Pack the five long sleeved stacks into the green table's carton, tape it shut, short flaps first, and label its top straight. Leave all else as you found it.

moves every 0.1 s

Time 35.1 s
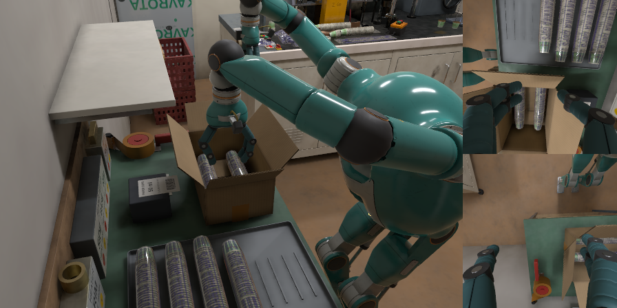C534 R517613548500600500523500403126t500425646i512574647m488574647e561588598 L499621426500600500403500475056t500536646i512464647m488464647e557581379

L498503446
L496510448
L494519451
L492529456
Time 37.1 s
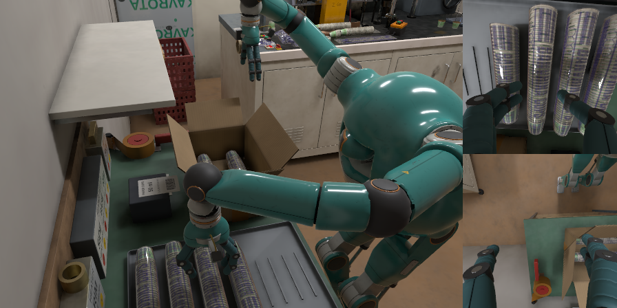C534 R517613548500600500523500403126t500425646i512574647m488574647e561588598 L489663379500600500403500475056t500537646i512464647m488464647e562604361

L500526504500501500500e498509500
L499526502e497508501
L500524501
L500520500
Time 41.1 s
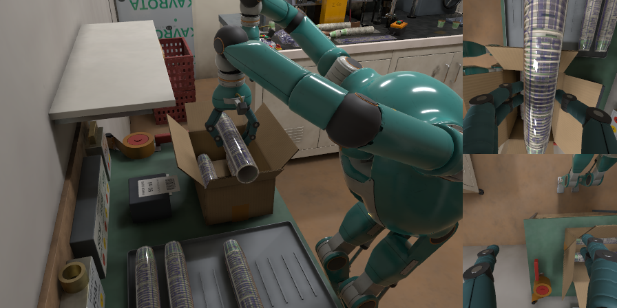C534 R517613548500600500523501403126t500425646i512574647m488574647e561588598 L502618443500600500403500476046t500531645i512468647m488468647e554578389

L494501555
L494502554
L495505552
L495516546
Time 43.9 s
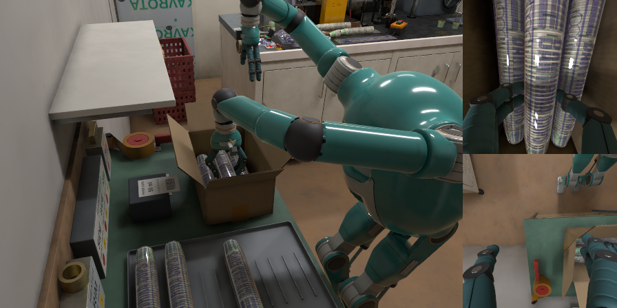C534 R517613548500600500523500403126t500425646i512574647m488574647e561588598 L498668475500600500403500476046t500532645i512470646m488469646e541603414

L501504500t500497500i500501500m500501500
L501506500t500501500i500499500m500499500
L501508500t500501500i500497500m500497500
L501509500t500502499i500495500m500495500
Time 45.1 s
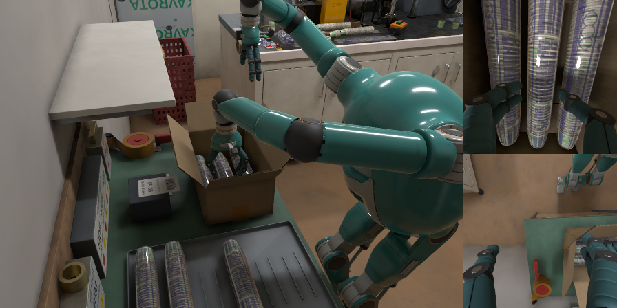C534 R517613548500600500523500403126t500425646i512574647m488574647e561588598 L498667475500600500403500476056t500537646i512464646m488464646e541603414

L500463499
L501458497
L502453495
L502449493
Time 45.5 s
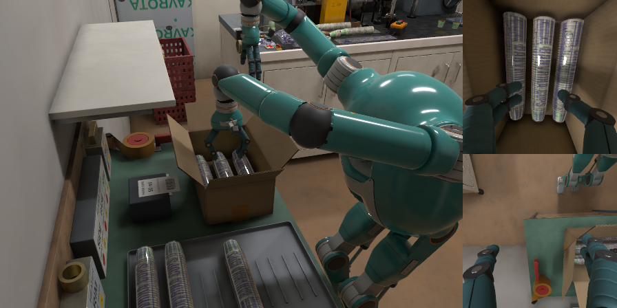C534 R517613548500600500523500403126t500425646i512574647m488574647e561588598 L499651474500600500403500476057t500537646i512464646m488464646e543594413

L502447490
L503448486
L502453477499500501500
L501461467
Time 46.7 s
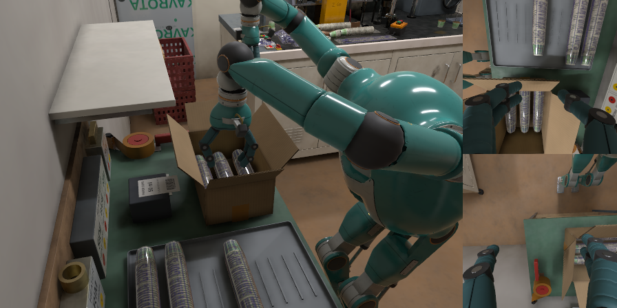C534 R517613548500600500523500403126t500425646i512574647m488574647e561588598 L499621421491600498403491476057t500537646i512464646m488464646e559580376

L498505446499501503500
L495509447499500503500
L490517452499500503500
L485526457499500503500
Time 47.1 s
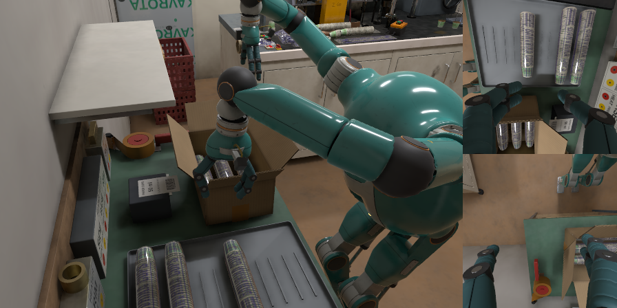C534 R517613548500600500523500403126t500425646i512574647m488574647e561588598 L496625401487599497404486477057t500537646i512464646m488464646e566585364

L481534464499500503500e504515488
L478538470499500503500
L476540474499500503500
L475542476499500503500
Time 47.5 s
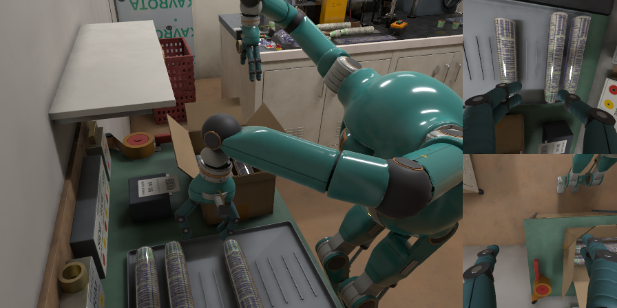C534 R517613548500600500523500403126t500425646i512574647m488574647e561588598 L486644386482598496404482477057t500537646i512464646m488464646e566592360

L476542476499500503500
L477540478499500503500
L482531483499500503500
L488520489
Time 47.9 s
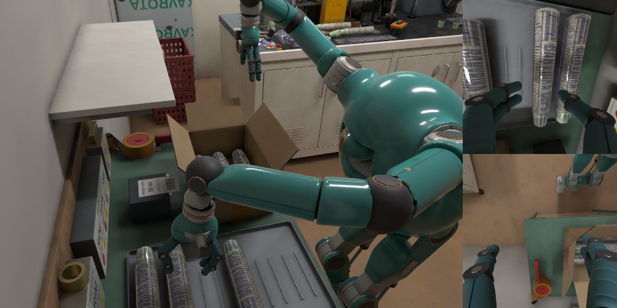C534 R517613548500600500523500403126t500425646i512574647m488574647e561588598 L477659377479598495405478477057t500537646i512464646m488464646e562601361

L494510494
R500500500 L498505497
L499502499
L499501499
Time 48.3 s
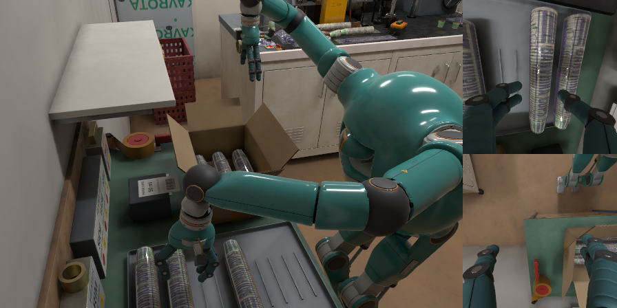C534 R517613548500600500523500403126t500425646i512574647m488574647e561588598 L475661376479598495405478477057t500537646i512464646m488464646e561603362

hold
hold
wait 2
L496509504
L492518507
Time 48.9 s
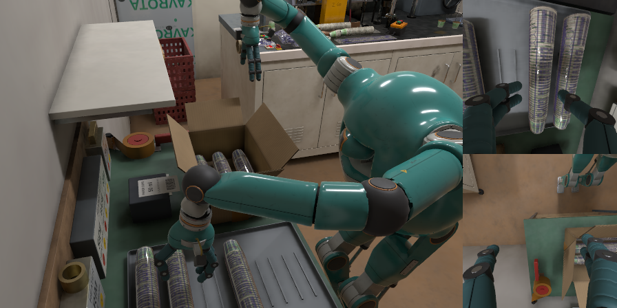C534 R517613548500600500523500403126t500425646i512574647m488574647e561588598 L475661376478597495405478477057t500537646i512464646m488464646e561604362

L492525505
L493526500
L495525498
L496521498
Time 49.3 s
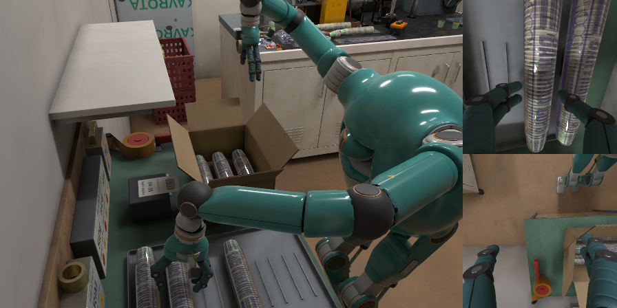C534 R517613548500600500523500403126t500425646i512574647m488574647e561588598 L472673377479598495405478477057t500537646i512464646m488464646e558610365

L497512499
hold
Lt500502500
hold
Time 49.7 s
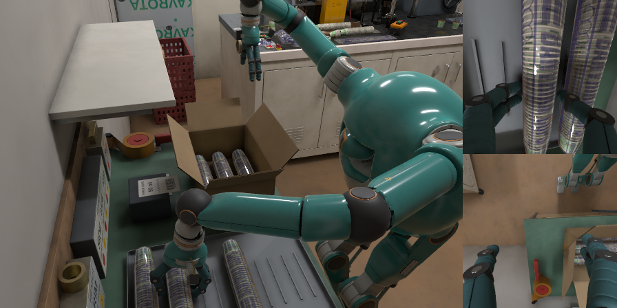C534 R517613548500600500523500403126t500425646i512574647m488574647e561588598 L471676377478597495405478477055t500536645i512464646m488464646e557611366

Lt500496500i500504500m500504500
Lm500505500
Lt500495500i500505500
Lt500495500i500504500m500505500
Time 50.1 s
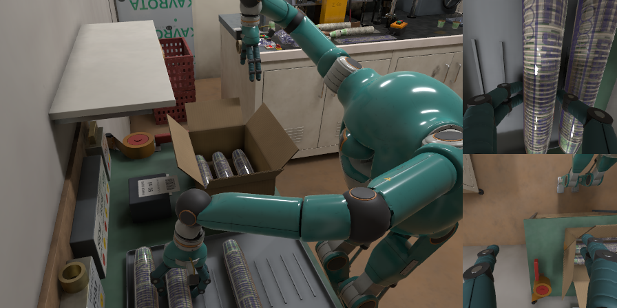C534 R517613548500600500523500403126t500425646i512574647m488574647e561588598 L471676377478598495405478477049t500533646i512467646m488467646e557611366

Lt500498500i500501500m500501500
Lt500495499i500503500m500503500
Lt500492498i500505499m500505499
Lt500491498i500506499m500506499
Lt500491498i500508499m500508499
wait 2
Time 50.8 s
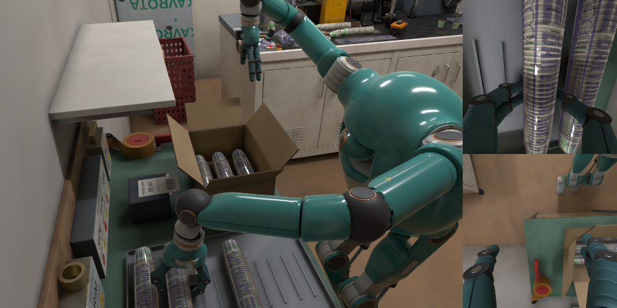C534 R517613548500600500523500403126t500425646i512574647m488574647e561588598 L471676377478598495405478477047t500532645i512468646m488468646e557611366

L503489498
L507476496
L513466495
L518462496
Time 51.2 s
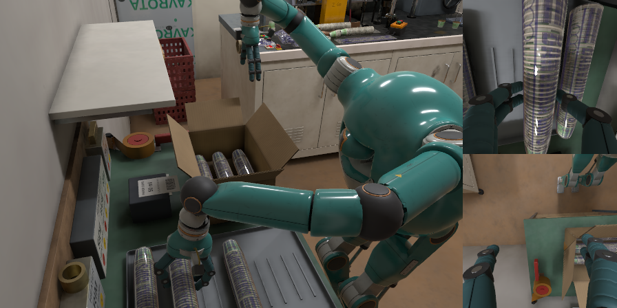C534 R517613548500600500523500403126t500425646i512574647m488574647e561588598 L475665375478597495405478477047t500532645i512468646m488468646e560607362

L523458498e519474485
L528456501500500499500
L530456503
L530457504501500498500
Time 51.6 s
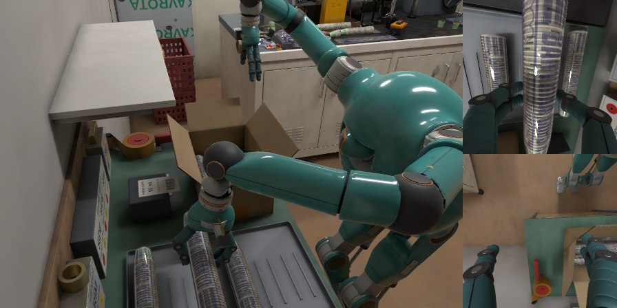C534 R517613548500600500523500403126t500425646i512574647m488574647e561588598 L485649376479598494405478477047t500532645i512468646m488468646e569596356

L530457504
L530456503500500498500
L530456504500499498500
L529457508501500498500
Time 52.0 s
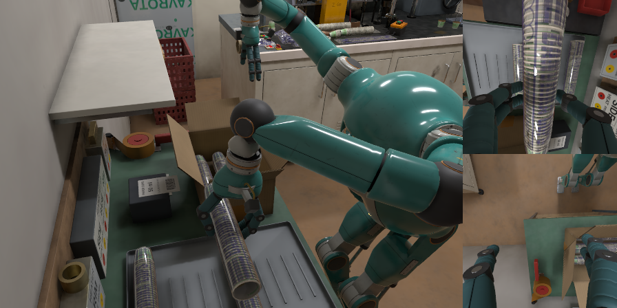C534 R517613548500600500523500403126t500425646i512574647m488574647e561588598 L500628378481598495405480476047t500532645i512468646m488468646e578588352

L525462519501500498500
L518469531500500498500e500482509
L507481543500500498500
L499493550500500498500
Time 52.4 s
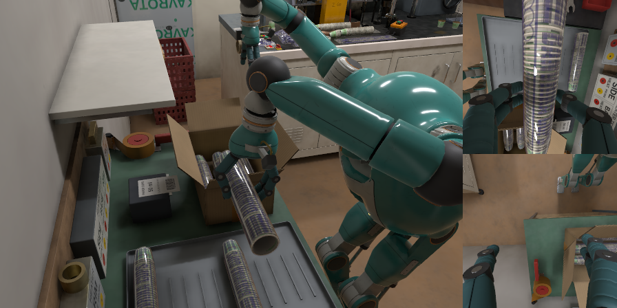C534 R517613548500600500523500403126t500425646i512574647m488574647e561588598 L506616392483598496404483477047t500532645i512468646m488468646e578581355

L494499553501500498500
L493501553
L493502553501500499500
L493502553
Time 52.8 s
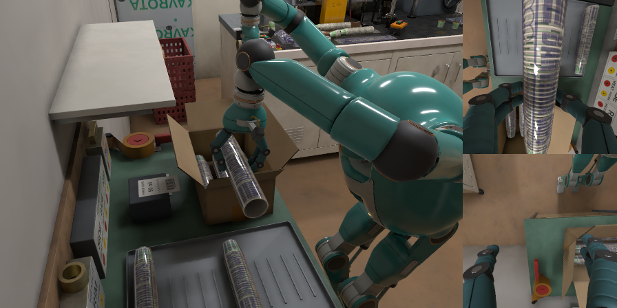C534 R517613548500600500523500403126t500425646i512574647m488574647e561588598 L504617415485599496404485476047t500532645i512468646m488468646e567579367

L493502553500500499500e477493535
L493501553500500499500e479492538
L493501553501500499500
L493502553501500499500
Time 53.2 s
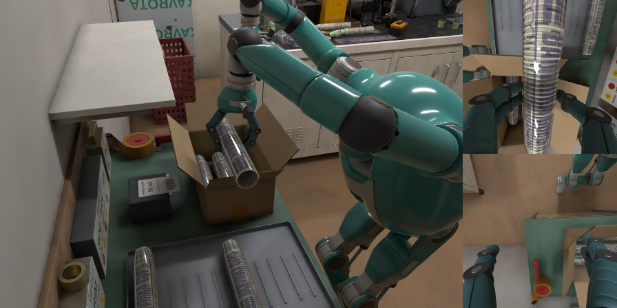C534 R517613548500600500523500403126t500425646i512574647m488574647e561588598 L501618438487599497404487476047t500532645i512468646m488468646e557577383

L493501553501500499500
L493502553
L493503553500500499500
L493505551
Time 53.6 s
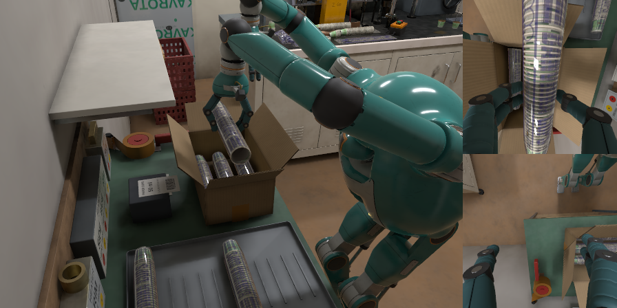C534 R517613548500600500523500403126t500425646i512574647m488574647e561588598 L499619459489599497404489476047t500532645i512468646m488468646e550577403

L494515544501500499500
L495525534
L496526521
L498521510
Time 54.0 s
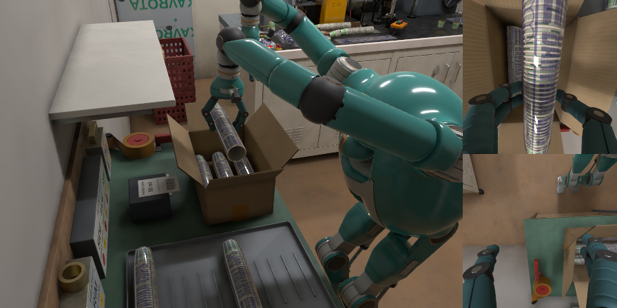C534 R517613548500600500523500403126t500425646i512574647m488574647e561588598 L496627474490600497403490476047t500532645i512468646m488468646e547581417

L500513503
L500507501
hold
L500501500
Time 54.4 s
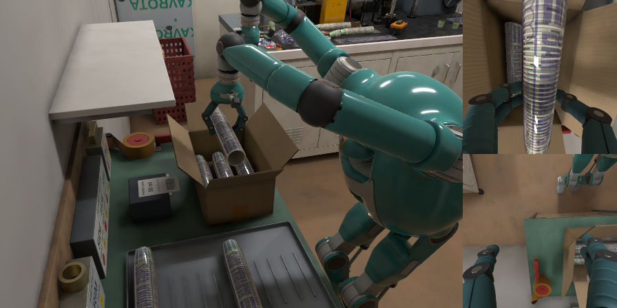C534 R517613548500600500523500403126t500425646i512574647m488574647e561588598 L496631475490599498403490476047t500532645i512468646m488468646e546583417

L500501500500500499500
hold
hold
hold
